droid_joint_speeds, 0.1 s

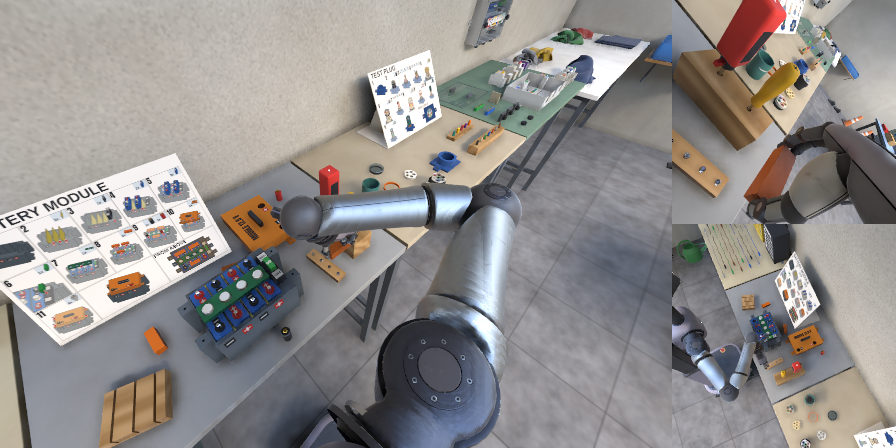R joints 84 86 92 134 -117 -116 137, 340 -338 158, 0 1 -100, -8 -100 -1, 57, tips 13 5 105, 20 74 106, 5 74 105, -8 36 47. Torso joints 827. Base. Head -48 49. Camera 102 -62 648, 44 -49 -75, -75 -66 0

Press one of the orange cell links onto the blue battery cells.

[2.20, -1.12, -2.27, -0.18, 0.87, 0.46, 0.79, 0.48, 0.000, 0.000, 0.000, 0.000, 0.000, 0.000, 0.000, 0.000, 0.000, 0.000, 0.000, 0.000, -0.031, 0.000, 0.000, 0.00, 0.00, 0.00]
